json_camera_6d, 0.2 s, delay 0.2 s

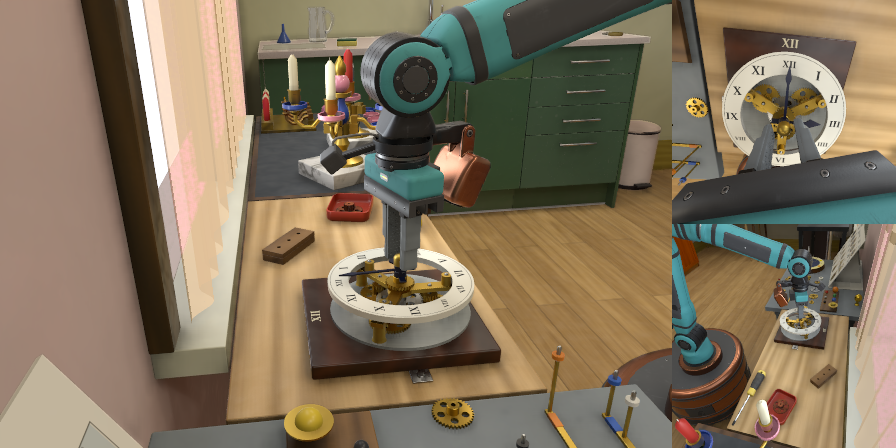R 82 38 707, 3 92 39, -41 -35 84, 28. Camera 417, -3 -92 -39
{"arm": {"position": [0.082, 0.038, 0.707], "rotation": [-0.909, 0.188, -0.371, -0.415, -0.347, 0.841], "gripper": 0.028}}

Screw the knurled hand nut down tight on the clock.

{"arm": {"position": [0.082, 0.006, 0.694], "rotation": [-0.910, 0.188, -0.371, -0.415, -0.347, 0.841], "gripper": 0.028}}
